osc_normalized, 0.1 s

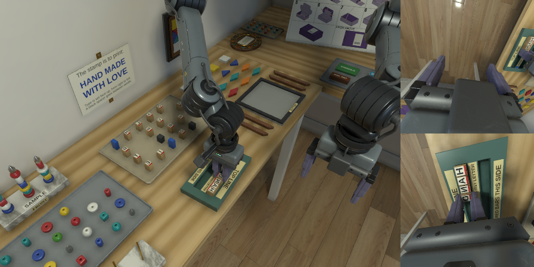R 335 -17 43, 0 0 -100, 8 -100 0, 19. L 330 240 216, 0 0 -100, 0 -100 0, 94. Base. Camera 778 247 725, -56 -43 -71, -60 80 -1

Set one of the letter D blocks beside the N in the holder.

[-0.002, 0.003, -0.016, 0.000, 0.000, 0.000, 0.77, 0.000, 0.000, 0.000, 0.000, 0.000, 0.000, -1.00, 0.000, 0.000, 0.000]
